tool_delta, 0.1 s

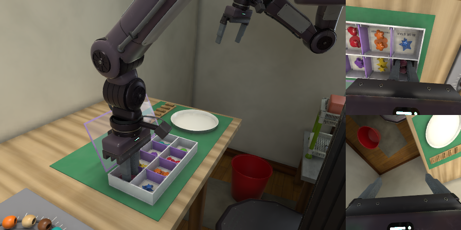R 227 103 949, -18 96 19, -79 -2 -61, 110. L -89 360 428, 0 100 0, -48 1 -88, 17. Camera 1169, 1 42 91, 100 -3 0

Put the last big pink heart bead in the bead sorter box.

R500500500 L499499507500500500512
